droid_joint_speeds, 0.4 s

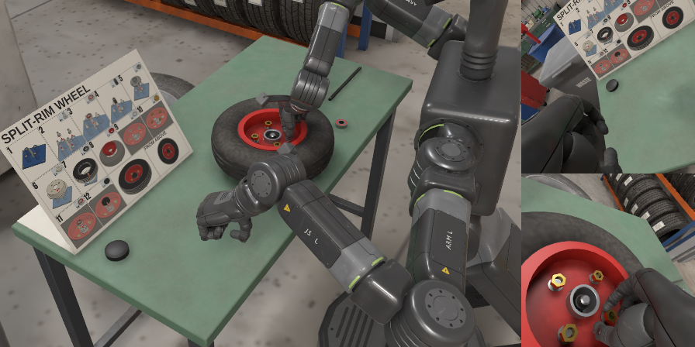R joints 120 3 -116 107 -89 93 -28, 415 -25 84, 0 0 -100, 58 -81 0, 7, tips 18 32 124, 16 65 126, 6 44 74, -10 40 66, -21 39 60. L joints 101 100 -79 126 82 -71 28, 373 422 168, 0 0 -100, -100 0 0, 9, tips 18 -30 106, 18 -65 108, 6 -43 74, -10 -40 66, -21 -39 59. Torso joints 249. Base. Camera 42 1039 940, 29 -69 -66, -92 -39 0

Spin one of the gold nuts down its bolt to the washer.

[0.03, 0.13, -0.03, 0.17, -0.03, -0.01, 0.04, 0.92, -0.007, -0.005, 0.000, -0.002, -0.001, -0.001, 0.000, 0.000, 0.000, 0.000, 0.000, 0.000, 0.000, 0.000, 0.000, 0.00, 0.00, 0.00, -0.01, 0.00, 0.00, 0.00, 0.90, 0.000, 0.000, 0.000, 0.000, 0.000, 0.000, 0.000, 0.000, 0.000, 0.000, 0.000, 0.000, 0.000, 0.000, 0.000, 0.000, 0.000, 0.000, 0.000]
